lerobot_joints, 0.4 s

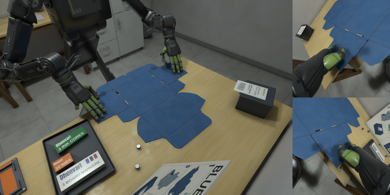R joints 4 40 -13 121 37 -85 14, 385 -256 790, -18 -5 -98, 94 27 -19, 47, tips 52 87 74, 27 145 96, 4 154 100, -18 146 97, -18 39 54. L joints 11 39 -15 113 41 -81 3, 423 256 786, -15 7 -99, -90 40 17, 49, tips 52 -87 76, 27 -145 96, 5 -157 98, -17 -145 97, -18 -39 54. Torso joints 401. Base. Camera 965 -392 1327, -55 47 -70, 68 73 -5
{"right_j1.pos": 4.5, "right_j2.pos": 40.2, "right_j3.pos": -12.9, "right_j4.pos": 121.3, "right_j5.pos": 36.8, "right_j6.pos": -84.5, "right_j7.pos": 13.8, "right_grip.pos": 49, "right_thumb_x.pos": 52.2, "right_thumb_y.pos": 87.5, "right_thumb_z.pos": 73.9, "right_index_x.pos": 27.5, "right_index_y.pos": 144.7, "right_index_z.pos": 95.5, "right_middle_x.pos": 3.6, "right_middle_y.pos": 154.5, "right_middle_z.pos": 100.3, "right_ring_x.pos": -17.9, "right_ring_y.pos": 145.5, "right_ring_z.pos": 96.8, "right_little_x.pos": -17.9, "right_little_y.pos": 39.3, "right_little_z.pos": 54.4, "left_j1.pos": 11.2, "left_j2.pos": 38.8, "left_j3.pos": -15.3, "left_j4.pos": 112.6, "left_j5.pos": 41.2, "left_j6.pos": -81.3, "left_j7.pos": 2.7, "left_grip.pos": 51, "left_thumb_x.pos": 51.5, "left_thumb_y.pos": -86.6, "left_thumb_z.pos": 76.3, "left_index_x.pos": 27.0, "left_index_y.pos": -144.7, "left_index_z.pos": 95.8, "left_middle_x.pos": 4.9, "left_middle_y.pos": -156.5, "left_middle_z.pos": 98.5, "left_ring_x.pos": -17.5, "left_ring_y.pos": -144.7, "left_ring_z.pos": 97.3, "left_little_x.pos": -17.9, "left_little_y.pos": -39.3, "left_little_z.pos": 54.5, "t1.pos": 401.1, "forward.pos": 0.0, "left.pos": 0.0, "turn_left.pos": 0.0}

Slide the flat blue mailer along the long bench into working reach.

{"right_j1.pos": 4.8, "right_j2.pos": 40.2, "right_j3.pos": -13.3, "right_j4.pos": 120.7, "right_j5.pos": 37.0, "right_j6.pos": -85.3, "right_j7.pos": 13.9, "right_grip.pos": 31, "right_thumb_x.pos": 52.4, "right_thumb_y.pos": 87.6, "right_thumb_z.pos": 74.8, "right_index_x.pos": 27.2, "right_index_y.pos": 143.9, "right_index_z.pos": 96.2, "right_middle_x.pos": 4.9, "right_middle_y.pos": 144.8, "right_middle_z.pos": 111.1, "right_ring_x.pos": -17.9, "right_ring_y.pos": 145.1, "right_ring_z.pos": 97.6, "right_little_x.pos": -18.0, "right_little_y.pos": 39.3, "right_little_z.pos": 54.4, "left_j1.pos": 19.1, "left_j2.pos": 49.8, "left_j3.pos": -30.3, "left_j4.pos": 111.4, "left_j5.pos": 47.5, "left_j6.pos": -73.5, "left_j7.pos": 12.3, "left_grip.pos": 51, "left_thumb_x.pos": 51.4, "left_thumb_y.pos": -86.6, "left_thumb_z.pos": 76.4, "left_index_x.pos": 27.1, "left_index_y.pos": -145.9, "left_index_z.pos": 93.6, "left_middle_x.pos": 3.3, "left_middle_y.pos": -154.4, "left_middle_z.pos": 99.4, "left_ring_x.pos": -17.4, "left_ring_y.pos": -144.5, "left_ring_z.pos": 97.8, "left_little_x.pos": -18.0, "left_little_y.pos": -39.3, "left_little_z.pos": 54.5, "t1.pos": 400.8, "forward.pos": 0.0, "left.pos": 0.2, "turn_left.pos": 0.0}
